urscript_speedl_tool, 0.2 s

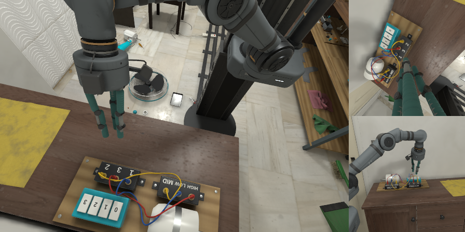R -126 401 189, -1 92 -40, -86 19 47, 28. Camera 594, 8 85 51, 100 -9 0

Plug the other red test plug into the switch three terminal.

speedl(in_tool([0.003, -0.005, -0.102, -0.09, -0.11, 0.00]), a=5)
rq_move(199)
